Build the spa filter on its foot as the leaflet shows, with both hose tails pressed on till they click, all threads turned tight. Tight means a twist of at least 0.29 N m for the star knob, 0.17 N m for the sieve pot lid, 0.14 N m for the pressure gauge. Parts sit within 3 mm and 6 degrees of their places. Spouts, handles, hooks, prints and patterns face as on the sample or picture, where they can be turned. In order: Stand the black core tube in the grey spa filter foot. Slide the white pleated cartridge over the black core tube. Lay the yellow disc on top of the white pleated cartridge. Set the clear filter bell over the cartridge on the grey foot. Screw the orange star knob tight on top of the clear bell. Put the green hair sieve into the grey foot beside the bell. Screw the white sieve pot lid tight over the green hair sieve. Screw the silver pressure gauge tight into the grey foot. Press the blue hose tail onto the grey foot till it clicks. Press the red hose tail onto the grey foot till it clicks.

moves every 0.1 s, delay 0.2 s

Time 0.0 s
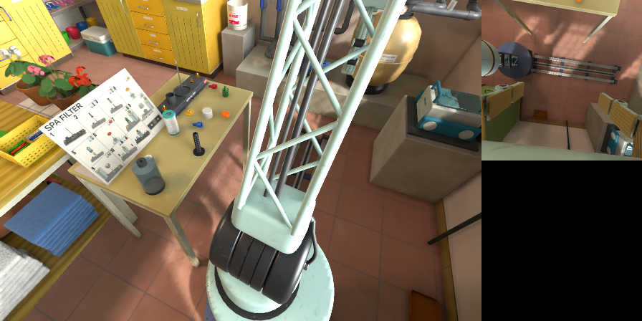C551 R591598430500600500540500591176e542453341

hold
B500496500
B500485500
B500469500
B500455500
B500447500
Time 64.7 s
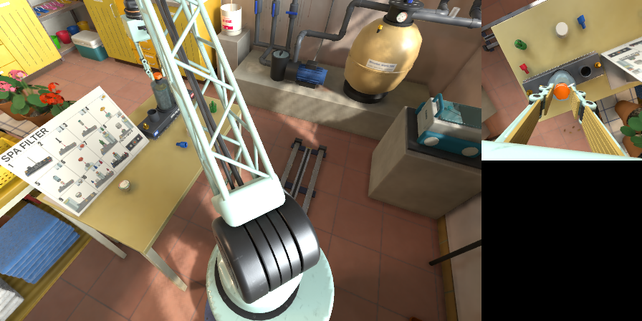C551 R402648497500600500419500441045e449510403

R500501500500467500500
R500500499500459500500
R500500499500457500500
R500500500500457500500
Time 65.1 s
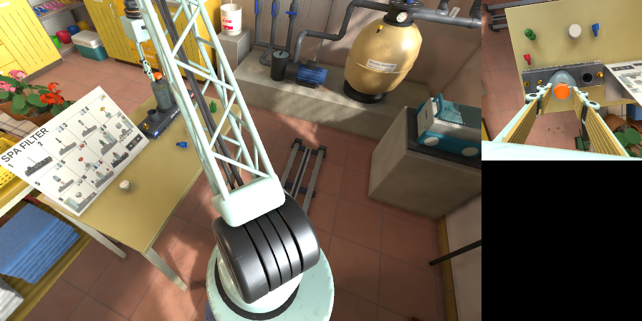C551 R402648497500600500443500418051e449510403

R500500500500458500500
R500500500500458500500
R500500500499458500500
R500500500499458500500
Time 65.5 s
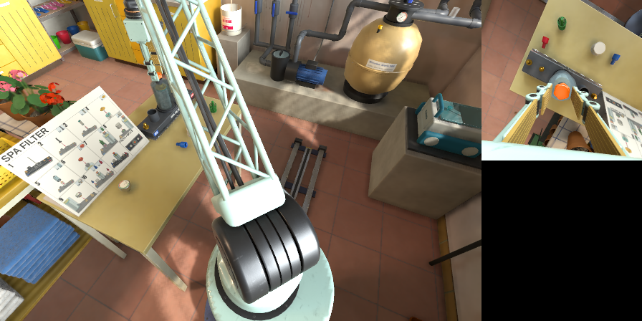C551 R402648497500600500500500400051e449510403

R501501500500458500500
R500500499500457500500
R500499500500457500500
R500500500500458500500
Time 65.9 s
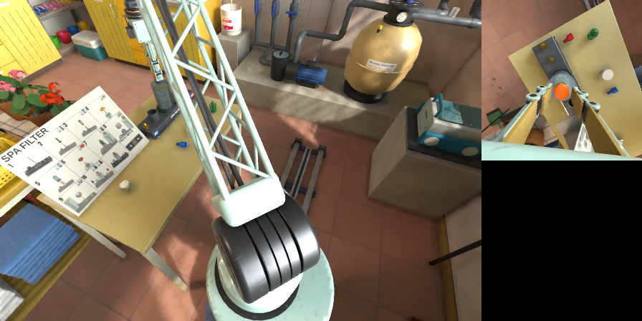C551 R402648497500600500557500418051e449510403

R500500500500458500500
R500500500500458500500
R500500500500458500500
R501501500500458500500
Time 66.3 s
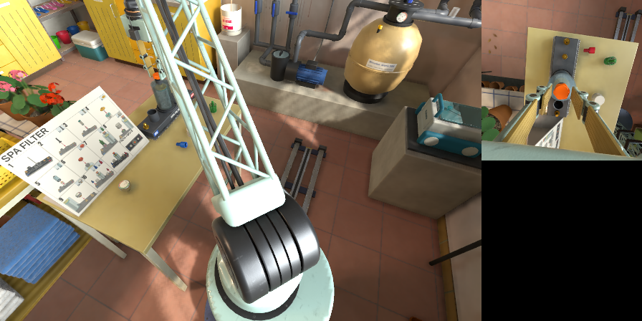C551 R402648497500600500594500466051e449510403

R500500500500458500500
R500500500500458500500
R500500500500458500500
R500500500500458500500
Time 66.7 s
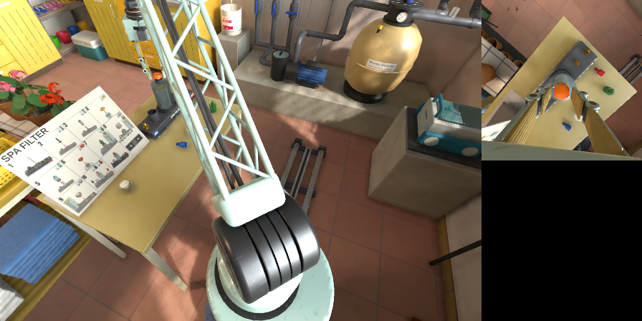C551 R402648497500600500597500525051e449510403

R500500500500458500500
R500500499500457500500
R500500500500457500500
R499500500500458500500
